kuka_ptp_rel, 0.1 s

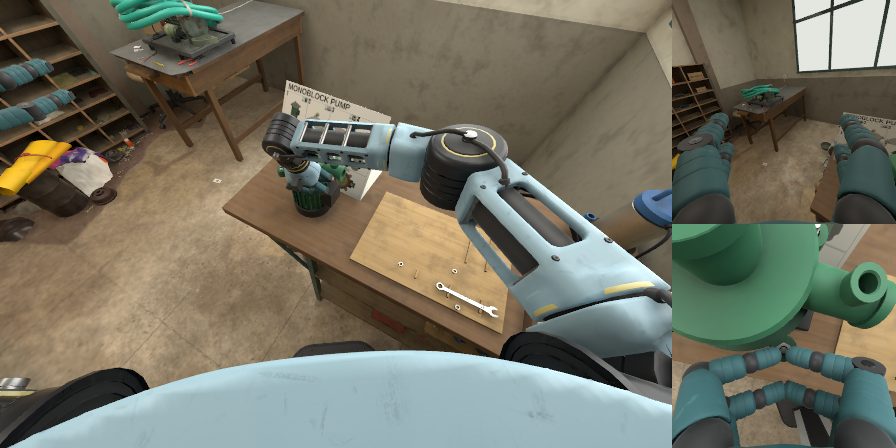R joints 85 -3 -98 62 -109 84 -4, 552 30 192, 26 -17 -95, -32 -94 8, 3, tips 19 -10 109, 19 9 110, -19 5 107, -19 -5 107. L joints -7 47 47 137 -128 60 -83, 477 426 527, 100 4 -7, 3 -99 -14, 112, tips 19 66 131, 19 -66 131, -19 -66 131, -19 66 131. Torso joints 769. Base. Camera 122 -3 675, 53 -4 -84, -8 -100 0

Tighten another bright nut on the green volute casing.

R: PTP_REL {A1 0.54, A2 0.85, A3 -0.71, A4 1.39, A5 0.50, A6 -0.35, A7 -8.51}
R: GRIP(9.3)
R: SET_thumb({thumb_x 0.0, thumb_y -1.1, thumb_z 0.1})
R: SET_index({index_x 0.0, index_y 1.5, index_z 0.4})
R: SET_middle({middle_x 0.0, middle_y 1.2, middle_z 0.2})
R: SET_ring({ring_x 0.0, ring_y -1.1, ring_z 0.2})
